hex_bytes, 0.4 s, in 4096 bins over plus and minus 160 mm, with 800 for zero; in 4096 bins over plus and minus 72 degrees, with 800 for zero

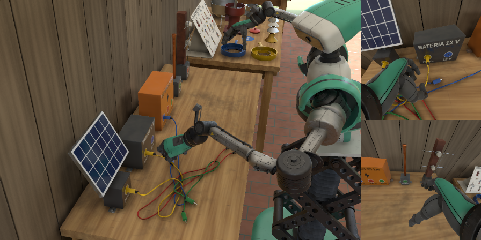R 255 721 1812, -27 90 -33, -79 -1 61, 96, tips 15 -12 123, 21 106 124, 4 106 125, -13 107 122, -28 104 102. L -22 908 1205, -2 91 41, 100 -1 8, 15, tips 17 -26 106, 18 -68 107, 6 -43 75, -10 -40 66, -21 -39 60. Base. Camera 1807, 0 53 85, 100 0 0

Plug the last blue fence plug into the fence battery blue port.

800800800800800800000800800800800800800800800800800800800800800800800800800800800800D8A8008008008008008008008008008008008008008008008007D77FF
